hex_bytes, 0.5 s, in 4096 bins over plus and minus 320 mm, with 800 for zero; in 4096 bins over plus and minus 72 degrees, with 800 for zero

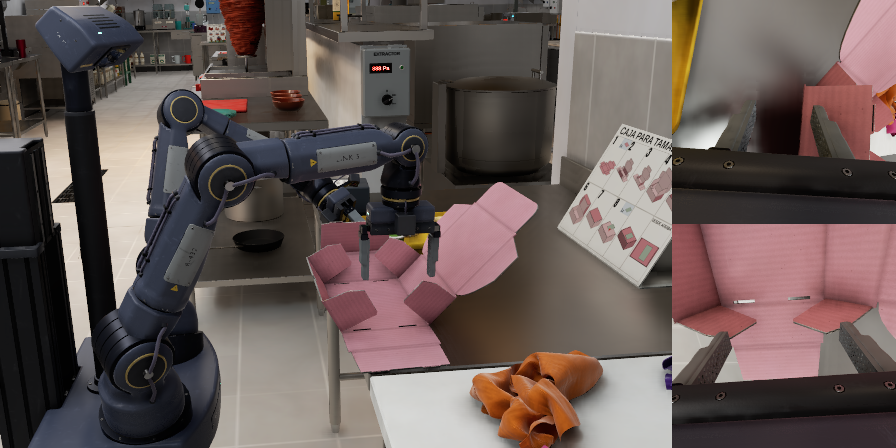R 100 452 1231, -3 100 -1, 99 3 16, 108. L 59 510 1588, 63 59 -51, 12 -72 -68, 54. Base. Camera 1366, -1 28 96, 100 2 0

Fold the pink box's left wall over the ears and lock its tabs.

7F87A085580F80480510D800800800800800800822800800800
